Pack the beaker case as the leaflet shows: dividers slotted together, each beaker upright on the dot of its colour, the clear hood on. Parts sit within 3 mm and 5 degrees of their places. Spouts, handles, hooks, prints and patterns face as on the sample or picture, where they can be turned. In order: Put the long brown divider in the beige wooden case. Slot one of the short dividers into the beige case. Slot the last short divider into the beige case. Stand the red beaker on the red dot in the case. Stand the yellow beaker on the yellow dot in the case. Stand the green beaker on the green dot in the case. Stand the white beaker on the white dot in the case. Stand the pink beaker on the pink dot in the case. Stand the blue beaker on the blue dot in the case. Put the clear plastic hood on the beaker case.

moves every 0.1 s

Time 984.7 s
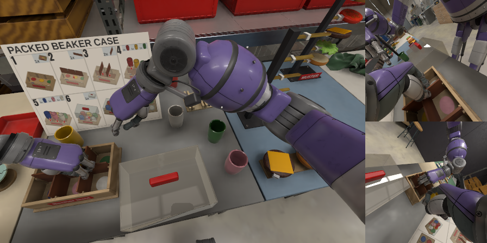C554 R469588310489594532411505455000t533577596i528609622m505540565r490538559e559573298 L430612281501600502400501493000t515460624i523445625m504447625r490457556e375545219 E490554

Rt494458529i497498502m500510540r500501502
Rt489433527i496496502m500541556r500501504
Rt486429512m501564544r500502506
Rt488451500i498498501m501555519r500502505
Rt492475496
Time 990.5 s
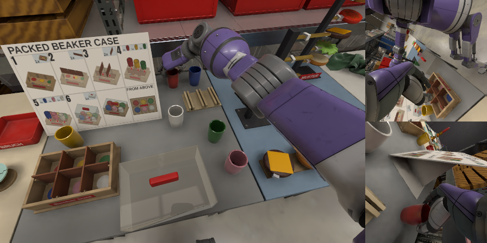C554 R487611389488586549403500477048t515513624i524575625m506576625r490540566e538557306 L400565251492593537401496489013t515467624i523440625m506439625r490460566e398511164 E490554

Rt501516498i499496499m500493499
Rt501513499r500500497
R500498500t501513498i499493499m500493498r500500497
R500489500r500500497
R500478500t500513498r500500497
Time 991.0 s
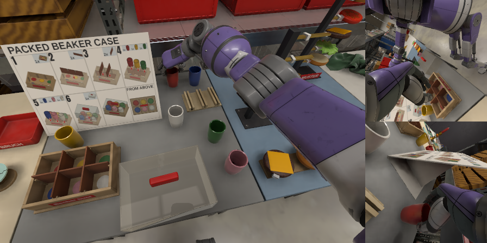C554 R487608389488586549403500477046t516514624i523575625m507575625r490540561e539558306 L400565251492593537401496489013t515467624i523440625m506439625r490460566e398511164 E490554

R500464500
R500453500r500501497
R499447500e511480507
R500445500499500500500
R499446497r500501498
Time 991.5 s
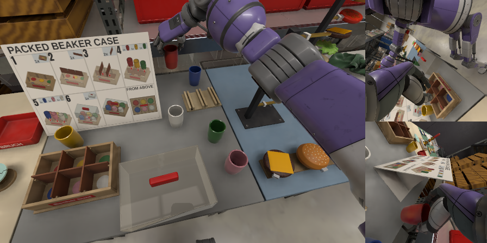C554 R487581389489587549403500477046t516514624i524575625m507575625r490541557e545550309 L400565251492593537401496489013t515467624i523440625m506439625r490460566e398511164 E490554

R497445494
R495448488
R493450483500501500500
R489454476500502500500
R485460469500502500500e511492500
